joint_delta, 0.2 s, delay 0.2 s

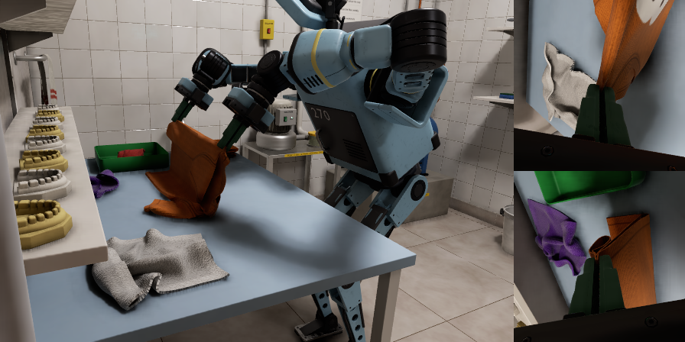R joints 118 45 -80 119 56 -87 -17, 570 -184 934, 60 -1 -80, -80 1 -60, 3. L joints 148 47 -115 120 -116 66 -10, 572 210 935, 61 0 -79, -79 0 -61, 3. Torso joints 336. Base. Camera 906 1009 1129, -45 -85 -28, -89 46 3

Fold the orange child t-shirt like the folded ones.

R460520482571480483554497 L479517472570467510556497 B500500500
